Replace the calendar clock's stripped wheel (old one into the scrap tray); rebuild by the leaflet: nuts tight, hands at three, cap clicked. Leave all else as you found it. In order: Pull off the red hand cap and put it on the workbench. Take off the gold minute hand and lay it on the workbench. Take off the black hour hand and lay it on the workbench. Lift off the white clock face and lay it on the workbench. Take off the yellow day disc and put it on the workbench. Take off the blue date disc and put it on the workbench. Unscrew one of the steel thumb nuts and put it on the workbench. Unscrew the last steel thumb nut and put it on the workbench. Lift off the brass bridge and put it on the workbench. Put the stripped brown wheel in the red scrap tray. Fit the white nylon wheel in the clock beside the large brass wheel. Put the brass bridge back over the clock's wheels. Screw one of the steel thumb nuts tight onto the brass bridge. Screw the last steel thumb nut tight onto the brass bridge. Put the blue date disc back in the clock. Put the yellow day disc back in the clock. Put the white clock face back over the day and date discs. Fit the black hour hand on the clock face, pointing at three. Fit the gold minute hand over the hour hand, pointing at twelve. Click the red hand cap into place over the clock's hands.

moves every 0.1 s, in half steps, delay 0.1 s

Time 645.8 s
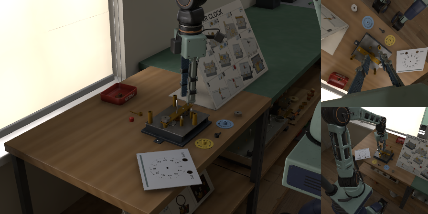C528 R522639529500600500540500408034e580522482

R575500540500396500500
R575500540500396498500
R575500540501396498500
R575500540501394498500
R568504535501396498500
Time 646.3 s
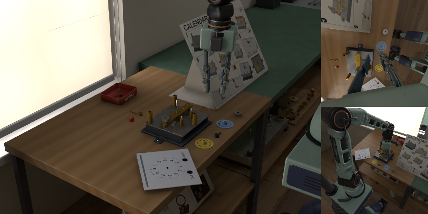C528 R542639541499600500599501483034e592519486

R561508533501400498500
R549514525501410498500
R538520520500424498500
R528534516500456498500
R526548514501484498500
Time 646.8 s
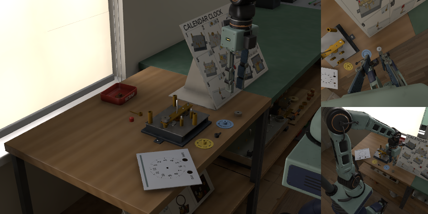C528 R558641549499600500576501565034e596519489

R519560510
R510564506
R504554501
R500536502
R500518500
